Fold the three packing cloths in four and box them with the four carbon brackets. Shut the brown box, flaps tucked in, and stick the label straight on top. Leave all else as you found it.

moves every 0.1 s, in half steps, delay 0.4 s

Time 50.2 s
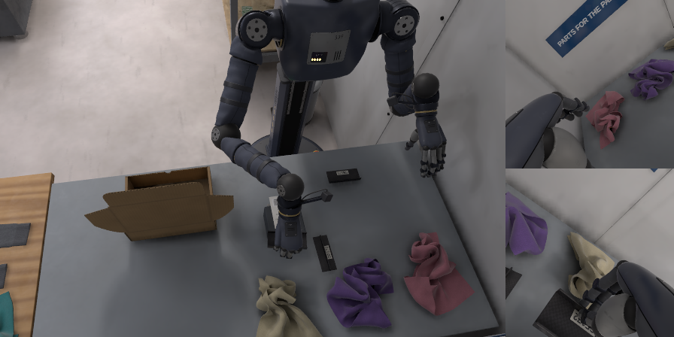C561 R536765331500600500504500400000t516539624i522552626m504551625r488551621l472549609e485741415 L632736391504597475485526596096t515512623i521394624m504394625r487393622l472396602e646761467

R478502587503496499500
R478502587501496498500e448506552
R476502586502496501500
R472502584502496501500
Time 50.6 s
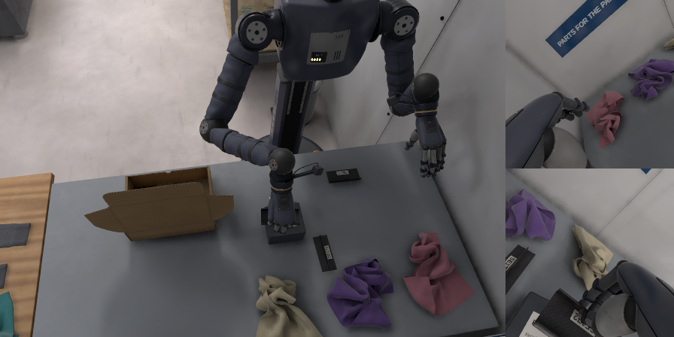C561 R530761351499600500508500400000t516539624i522552626m504551625r488551621l472549609e475745424 L632736391504597475485526596096t515512623i521394624m504394625r487393622l472396602e646761467

R466502579503496499500
R453502573503496499500
R436502558502496501500
R424500541i498487494m501495498r499500500
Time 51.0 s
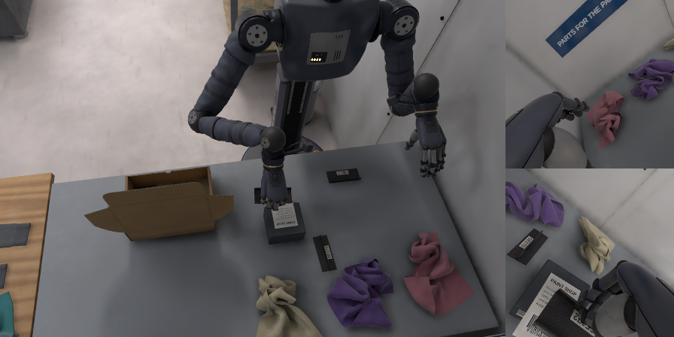C561 R526761369499600500511500401000t516539624i522552626m504551625r488551621l472549609e465747434 L632736391504597475485526596096t515512623i521394624m504394625r487393622l472396602e646761467

R418500522500498500500
R415502510
R413502500
R411500495
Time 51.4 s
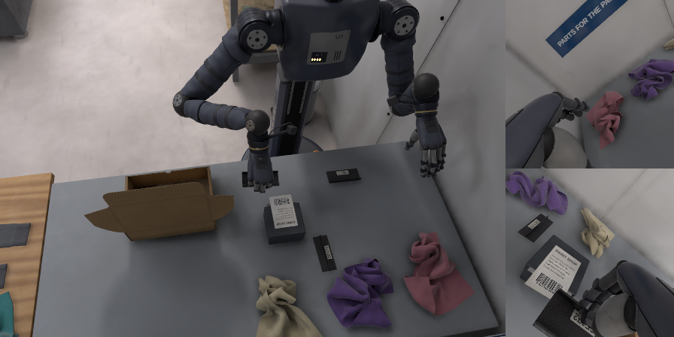C561 R514761383500600500513500401000t516539624i522552626m504551625r488551621l472549609e451743448 L632736391504597475485526596096t515512623i521394624m504394625r487393622l472396602e646761467

R411500495
R411502495
R411502495
R411500495
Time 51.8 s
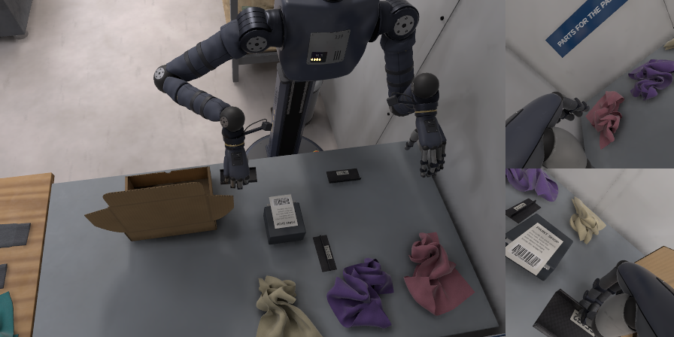C561 R496761384500600500514500401000t516539624i521552625m504551625r487551621l472549609e436729462 L632736391504597475485526596096t515512623i521394624m504394625r487393622l472396602e646761467

R411500495
R413500495
R413500495
R411500495t501519492r501499500
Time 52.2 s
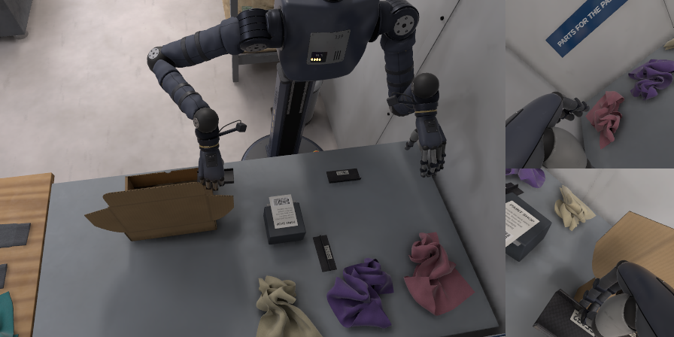C561 R477762383500600500514500401000t516539624i521552625m504551625r487551621l472549609e431720474 L632736391504597475485526596096t515512623i521394624m504394625r487393622l472396602e646761467

R411502495
R413502495502498501500
R413508495
R416516495
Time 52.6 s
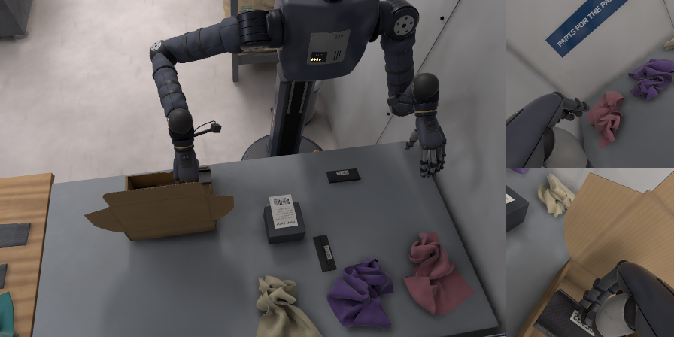C561 R459762382500600500514500401000t516539624i521552625m504551625r487551621l472549609e432721482 L632736391504597475485526595096t515512623i521394624m504394625r487393622l472396602e646761467

R428536496
R444552497
R467564499
R489562499
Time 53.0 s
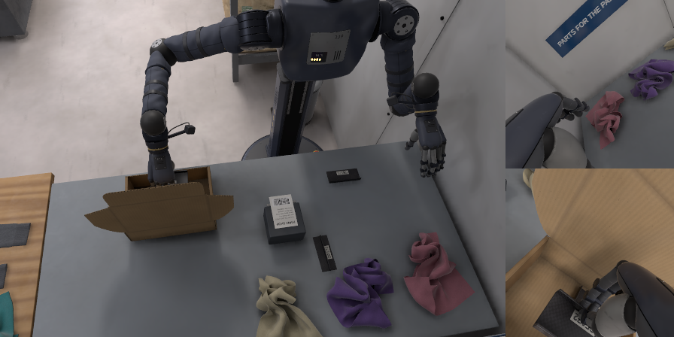C561 R440763381500600501515501401000t516539624i521552625m504551625r488551622l472549609e432721484 L632736391504597474485526595096t515512623i521394624m504394625r487393622l472396602e646761467

R499550502
R502534501
R502518501
hold
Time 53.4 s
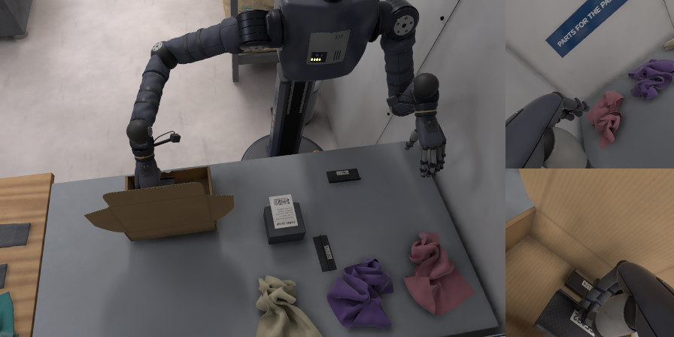C561 R430775381500600501515501401000t515539624i521552625m504551625r488551622l472549609e433722482 L631736391504597475485526595096t515512623i521394624m504394625r487393622l472396602e646761467

hold
hold
R501502503498500499500
R501506503
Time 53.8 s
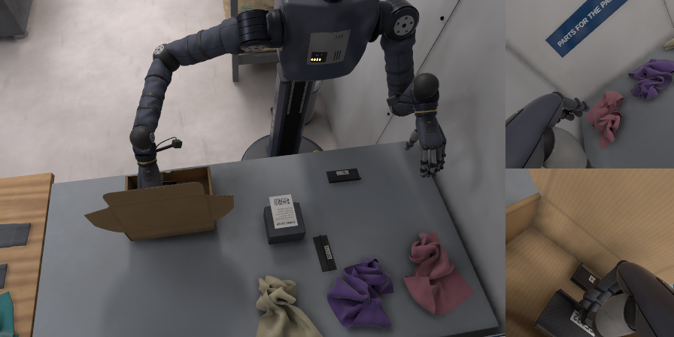C561 R430781381500600501515501401000t515539624i521552625m504551625r488551622l472549609e434725482 L632736391504597475485526595096t515512623i521394624m504394625r487393622l472396602e646761467

R499512502e499498502
R499516502
R501520503
R501520503
R500520504
R500522504498500499500
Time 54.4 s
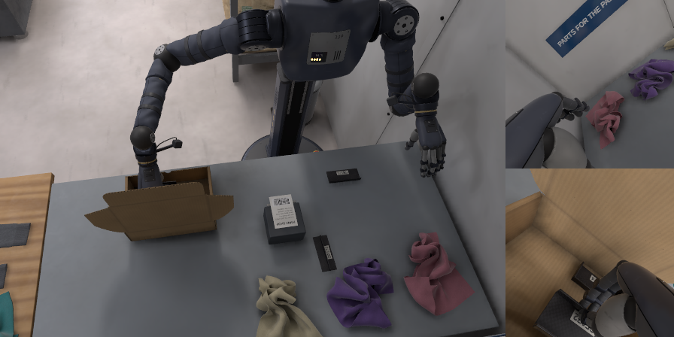C561 R430782381500600500515500401000t515539624i521552625m504551625r488551622l472549609e434725483 L632736391504597475485526595096t515512623i521394624m504394625r487393622l472396602e646761467

R498522504
R499522502
R502520501
R502518501
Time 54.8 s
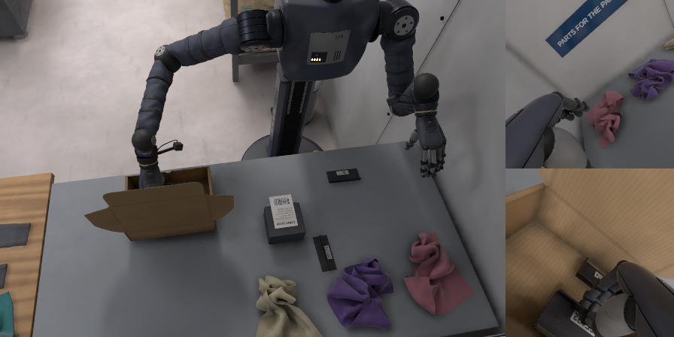C561 R430787382500600500515500401000t515539624i521552625m504551625r488551622l472549609e435726483 L632736391504597475485526595096t515512623i521394624m504394625r487393622l472396602e646761467

R500512500
R500508500r500498499
R500504500
hold
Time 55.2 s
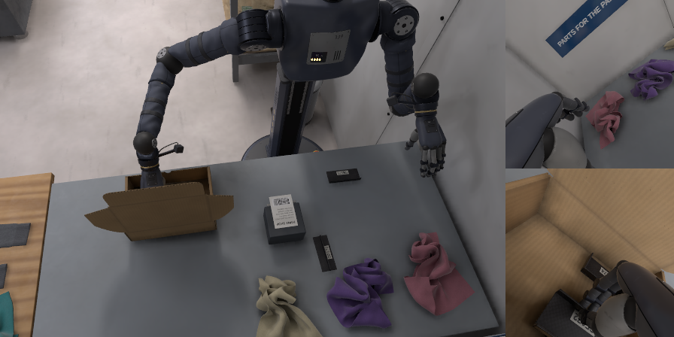C561 R430791382500600499515499401000t515539624i521552625m504551625r488551622l472549609e436729483 L632736391504597475485526595096t515512623i521394624m504394625r487393622l472396602e646761467

hold
Rt501515495i499490496m500497499r500499500
Rt500505499i500497499m500499500
Rt500499500i500501500m500501500r500501500l500501500
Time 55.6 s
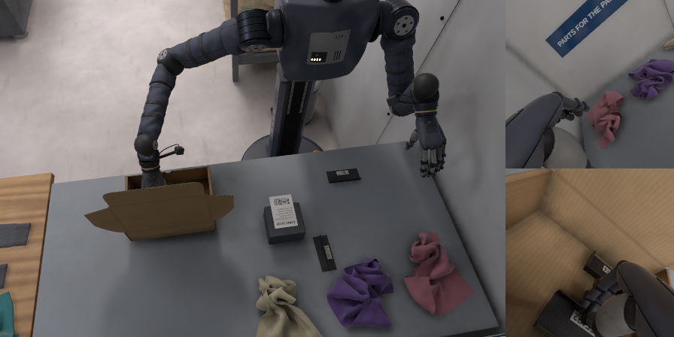C561 R430793382500600499515499401000t515539624i521552625m504551625r487551621l472549609e436730482 L632736391504597475485526595096t515512623i521394624m504394625r487393622l472396602e646761467

Rt500498500i500502500m500502500r500502500l500503500
Rt500497500i500503500m500503500r500504500l500504500
Rt500496500i500504500m500504500r500505500l499505500
Rt500489500i500510500m500511500r500509500l499513500
Rt500488500r500508500l500511500
Rt500489500r500508500l501511500
Rr500505500l501506500
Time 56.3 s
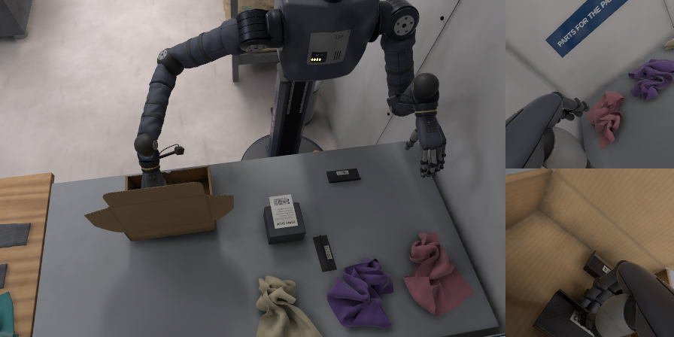C561 R430793382500600499515499401002t515537624i521554625m504553626r487553621l472551609e436730482 L632736391504597475485526595096t515512623i521394624m504394625r487393622l472396602e646761467

R500498500
Rt499498500
Rt499503500
R500500500t500506500
